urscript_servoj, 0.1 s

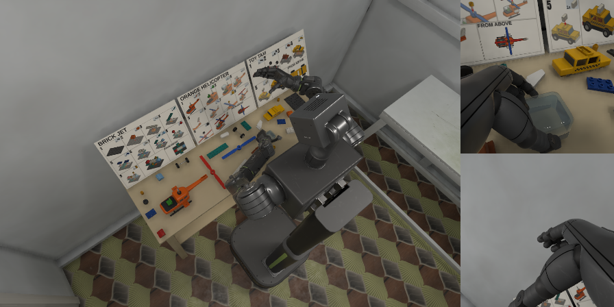R joints 11 29 8 143 65 -52 77, 425 -125 537, 17 99 0, 97 -17 17, 81, tips 13 -10 103, 18 89 104, 3 89 105, -11 90 102, -24 88 86. L joints 28 -6 -81 62 -19 -36 116, 414 -227 34, 2 -64 -77, -100 -2 0, 40, tips 13 -3 105, 12 -74 105, 5 -37 62, -8 -34 56, -17 -33 50. Torso joints 870. Base. Camera -97 464 1404, 36 -29 -89, -60 -80 2
servoj([0.1903, 0.5096, 0.1382, 2.5044, 1.1372, -0.9004, 1.3403]) # right
rq_move(0) # right
set_thumb([0.013, -0.010, 0.103]) # right
set_index([0.018, 0.089, 0.104]) # right
set_middle([0.003, 0.089, 0.105]) # right
set_ring([-0.011, 0.090, 0.102]) # right
set_little([-0.024, 0.088, 0.086]) # right
servoj([0.4894, -0.1055, -1.4151, 1.0804, -0.3241, -0.6369, 2.0174]) # left
rq_move(129) # left
set_thumb([0.013, -0.003, 0.105]) # left
set_index([0.012, -0.074, 0.105]) # left
set_middle([0.005, -0.037, 0.062]) # left
set_ring([-0.008, -0.034, 0.056]) # left
set_little([-0.017, -0.033, 0.050]) # left
set_torso([0.870])
set_base([0.000, 0.000, 0.0000])

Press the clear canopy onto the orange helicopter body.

servoj([0.1913, 0.5100, 0.1384, 2.5029, 1.1383, -0.9003, 1.3400]) # right
servoj([0.4887, -0.1084, -1.4151, 1.0700, -0.3197, -0.6275, 2.0188]) # left
rq_move(150) # left
set_thumb([0.013, -0.007, 0.105]) # left
set_index([0.012, -0.068, 0.105]) # left
set_ring([-0.008, -0.035, 0.056]) # left
set_little([-0.018, -0.033, 0.050]) # left
